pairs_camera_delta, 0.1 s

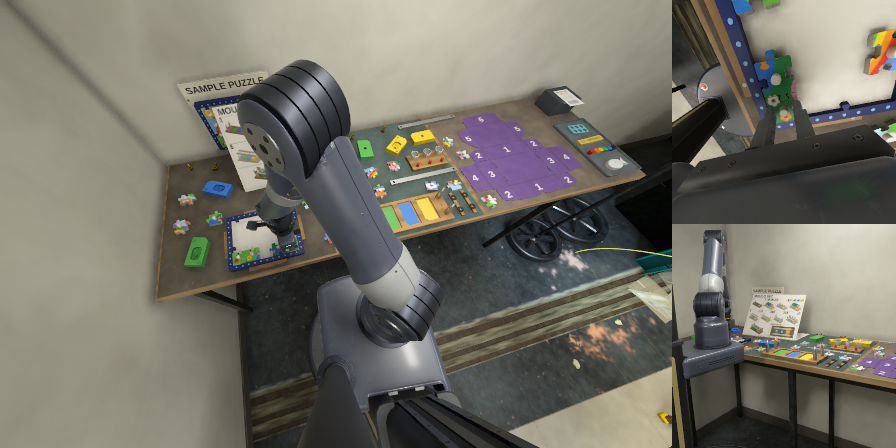R -153 64 755, 1 46 89, -33 -83 44, 26. Base. Camera 732, 0 -47 -88

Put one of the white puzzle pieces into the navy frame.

position x=+0 y=-4 z=-8
